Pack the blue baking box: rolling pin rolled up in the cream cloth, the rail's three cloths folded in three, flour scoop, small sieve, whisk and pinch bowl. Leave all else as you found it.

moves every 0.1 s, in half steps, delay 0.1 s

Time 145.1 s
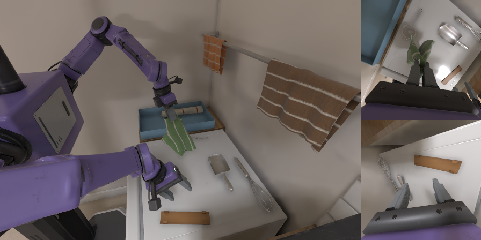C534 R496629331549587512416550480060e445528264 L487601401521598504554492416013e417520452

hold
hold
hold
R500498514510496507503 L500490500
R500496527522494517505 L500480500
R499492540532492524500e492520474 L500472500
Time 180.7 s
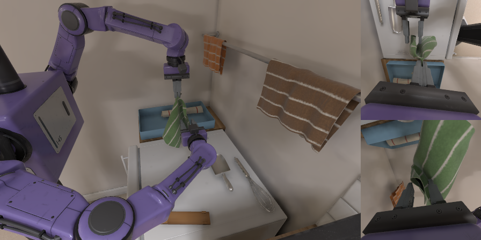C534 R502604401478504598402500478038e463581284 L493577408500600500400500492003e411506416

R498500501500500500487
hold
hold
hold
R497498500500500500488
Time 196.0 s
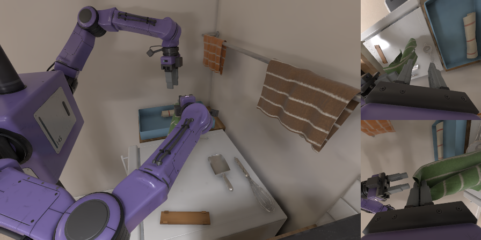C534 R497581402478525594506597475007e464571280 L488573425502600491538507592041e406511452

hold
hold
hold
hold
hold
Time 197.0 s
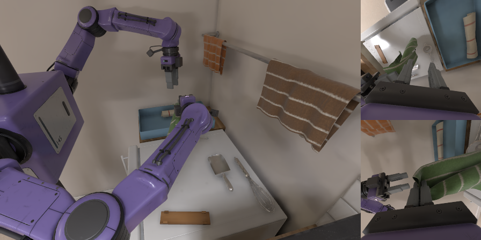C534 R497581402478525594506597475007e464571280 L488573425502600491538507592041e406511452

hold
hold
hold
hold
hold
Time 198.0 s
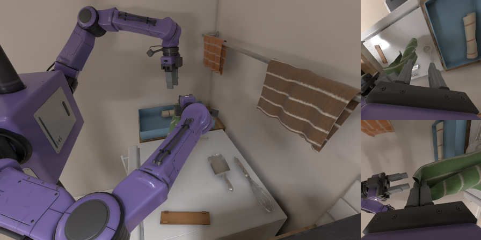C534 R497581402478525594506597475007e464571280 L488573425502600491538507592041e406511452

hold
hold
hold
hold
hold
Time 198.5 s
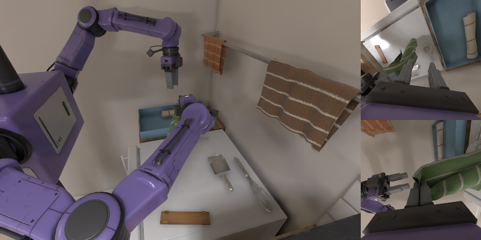C534 R497581402478525594506597475007e464571280 L488573425502600491538507592041e406511452

hold
hold
hold
hold
hold
hold
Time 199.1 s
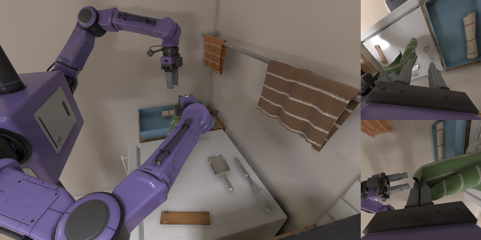C534 R497581402478525594506597475007e464571280 L488573425502600491538507592041e406511452

hold
hold
R504500502499506513500 L501498494494486499500
R507502503498510526500 L504498488492472499497
R511504505498514536500 L506498484486460498500
R511504505498516538500 L508498480486456498500
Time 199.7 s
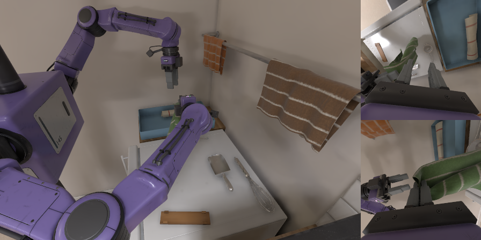C534 R498581402479524595500597475007e464571280 L488573424503599489532509594038e406510452

R512504504498516538500 L508498480486454498500
R513504505498516538500 L508496480486452498500e488492501
R513504505499516540500 L508496480485452496500e487492502
R513504505499518540500 L509498481483452497500
R513504505499518540500 L507498483483454497500
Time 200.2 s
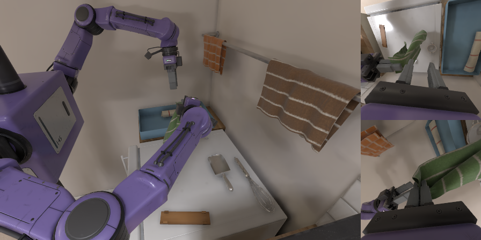C534 R500582403483521596472593475007e464570280 L490573420509598482502518598038e404509452

R512506504499518540500 L507498483483454497500
R512506504499516540500 L509496481485454496500
R512504504499516540500 L509498481486454498500
R512506504499516540500 L509496481486454498500
R513506505499516540500 L509496481486454498497
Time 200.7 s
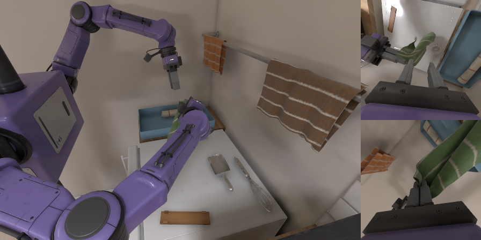C534 R503583404490518598445581479007e464570279 L491572417518595476471529591038e401506450

R513506505499516540500 L507496483485452496500
R513504505499516540500 L507496483485452496500
R512504504499518540500 L508496484483454497500
R512504504498516538500 L508496484483454497500
R510506503498512528500 L510496483485454496500
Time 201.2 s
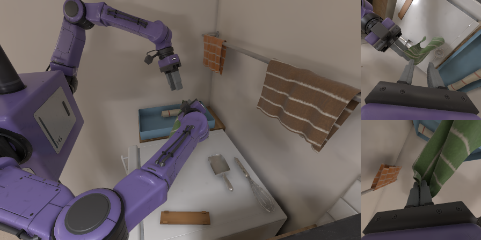C534 R505584405496516599423562486007e464568280 L493572413528592474445538574035e398503446

L508498484486454498500
L508496484486454498500
L508498484484454499500
L508496484485452496500
L508498484485452496500
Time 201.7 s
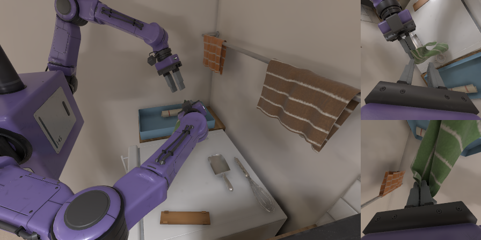C534 R507585406499517599415552490007e464567280 L495571410538589475426546549035e395499440

L508496484485452496500
L507496485486454498497
L508496487486454498500e489490456
L508498487486454498500e489492454
L508498487485454496500e489492449
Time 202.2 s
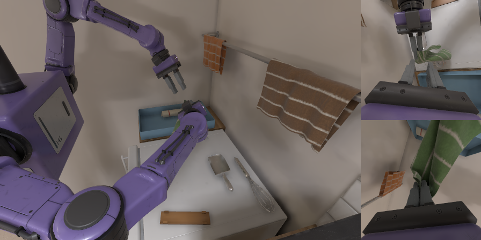C534 R507585406499517599415552490007e464567280 L497571407547586480416551517032e392497431

L508498487485456496500
L506498491489468498500
hold
L500498497497492500500
L500500500
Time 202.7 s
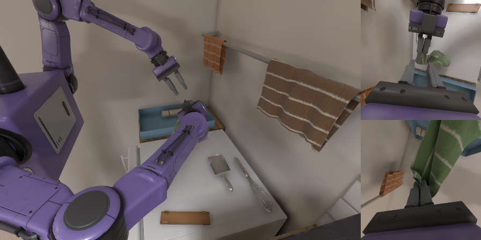C534 R507585406499517599415552490007e464567280 L498570405553584486415552491032e391495422

hold
hold
R499498498
hold
hold
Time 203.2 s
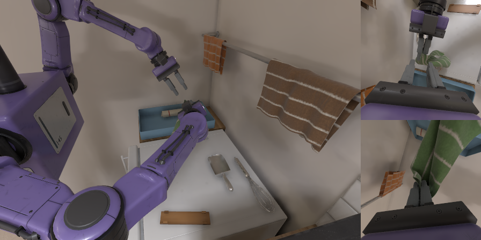C534 R507585406499517599415552490007e464567280 L498570405554583486416553489032e390495422

hold
hold
hold
hold
hold
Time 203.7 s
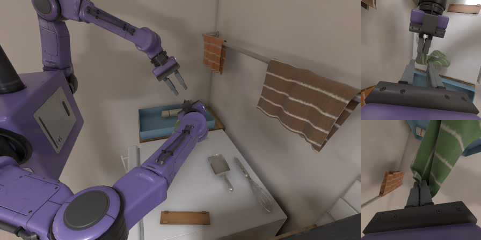C534 R507585406499517599415552490007e464567280 L498570405554583486416553489032e390495422

hold
hold
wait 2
L499500498499500498497
L495504496501498492500
L490508493502496482500e481494521
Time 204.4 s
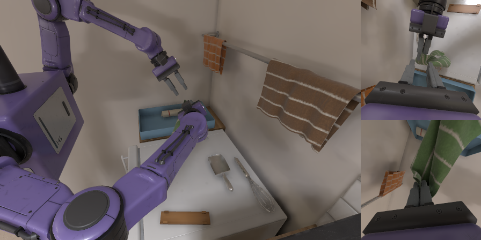C534 R507585406499517599415552490007e464567280 L498570405554583486416553489032e390495422

L487510489502496474500e477494541
L489510488499496471496e482498554
L494508487499496471500e487500544
L496510488500496473497e492500530
L501508487500498473500e496500515
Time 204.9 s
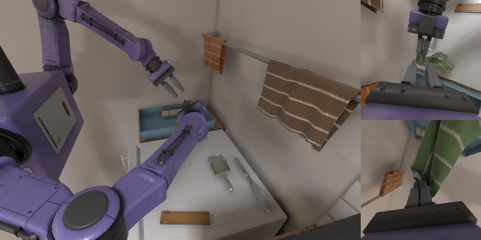C534 R506585406499517599415552490007e464567280 L496572403566574489425565487025e387495428

L501506487499500478500e498500504
L500504490e500500497
Le500500497
hold
hold
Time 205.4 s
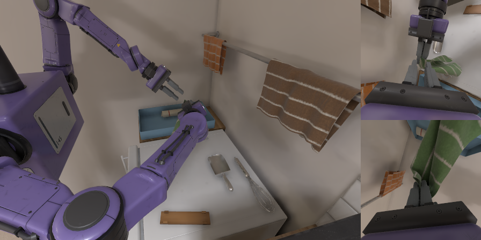C534 R507585405499517599415552490007e464567280 L496573401575565489434574487022e386495429

hold
hold
hold
hold
hold
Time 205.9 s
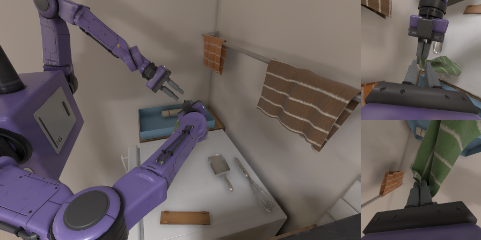C534 R507585406499517599415552490007e464567280 L496574401575565489434574487022e386495429

R497496502500500503500
R492494503501502504500
R488492504500502507500
R485490503500502507500
R485488503
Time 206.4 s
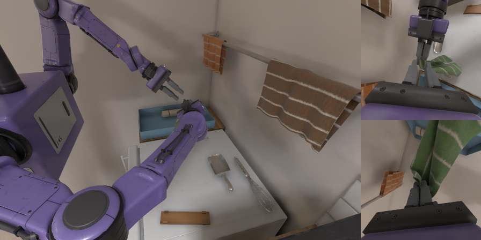C534 R506584406499517599414550491007e464566280 L496574401575565489434574487022e386495429

R485488503
R485488503
R485488503
R487488502
R487488502
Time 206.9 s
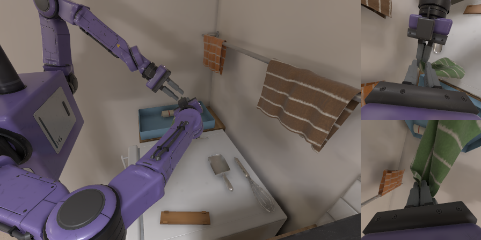C534 R503582407499517599413549491007e464564279 L496574401575565489434574487022e386495429

R486486500
R486488500
R490490500
hold
hold
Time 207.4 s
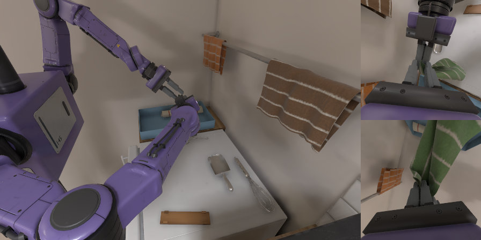C534 R500579407499517599413549491007e463562278 L496573401575565489434574487022e386495429

hold
hold
hold
hold
R498500501
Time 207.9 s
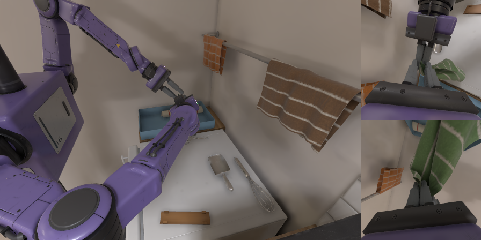C534 R500579407499517599413549491007e463562278 L496574401575565489434574487022e386495429

hold
hold
hold
hold
hold
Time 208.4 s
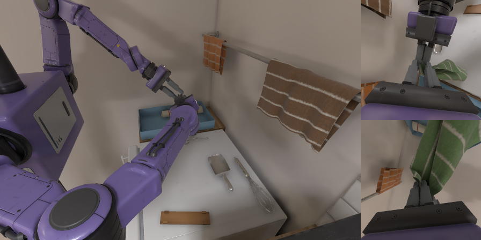C534 R500579407499517599413549491007e463562278 L496574401575565489434574487022e386495429

hold
hold
hold
hold
hold
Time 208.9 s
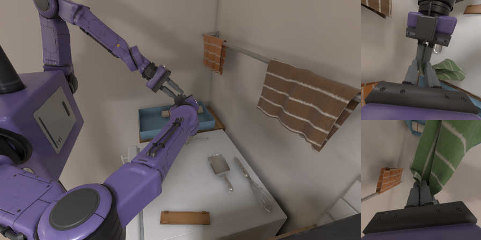C534 R500579407499517599413549491007e463562278 L496574401575565489434574487022e386495429

hold
hold
hold
hold
hold
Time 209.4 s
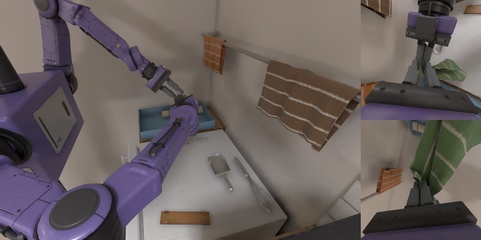C534 R500579407499517599413549491007e463562278 L496574401575565489434574487022e386495429

hold
hold
hold
hold
hold
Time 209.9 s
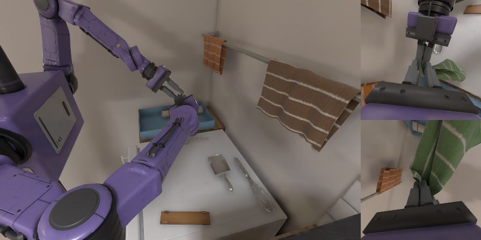C534 R500579407499517599413549491007e463562278 L496574401575565489434574487022e386495429

hold
L500500500500500500489
hold
hold
hold
L500500500500500500495
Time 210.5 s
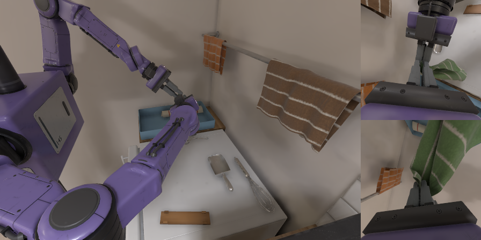C534 R500579407499517599413549491007e463562278 L496574401575565489434574487011e386495429

L500500500500500500495
L499502498500500500495
hold
hold
hold
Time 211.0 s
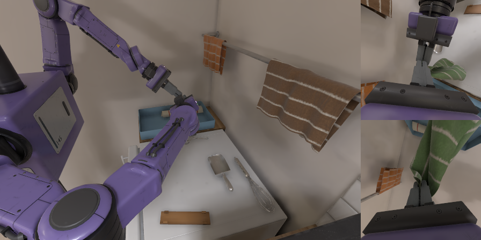C534 R500579407499517599413549491007e463562278 L497573401575565490434574487002e386495429

hold
hold
hold
hold
hold
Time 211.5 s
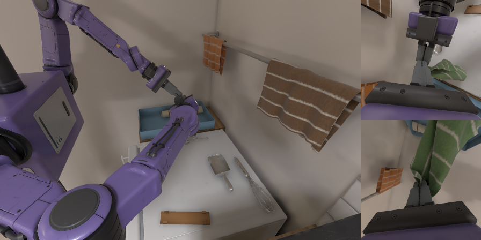C534 R500579407499517599413549491007e463562278 L497573401576565490434574487002e386494428

hold
hold
hold
hold
hold
